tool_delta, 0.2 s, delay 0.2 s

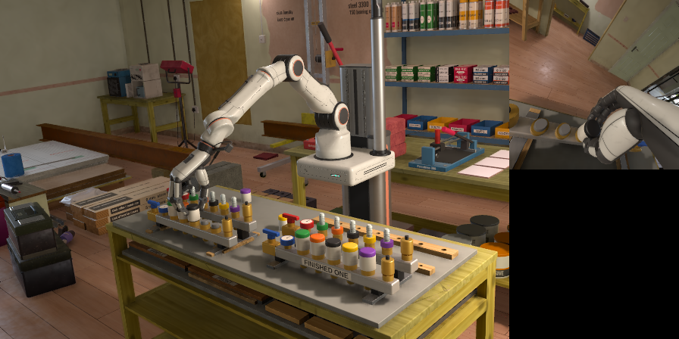R -260 611 1787, 1 100 1, -91 1 -42, 33, tips 21 38 176, 33 94 178, 9 91 177, -14 61 80, -31 59 72. Base. Camera 742, -2 27 96, 100 8 0

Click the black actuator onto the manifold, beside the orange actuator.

R500499504500500500485t502530491i498483495m500489496r500500500l501500500 B500500500
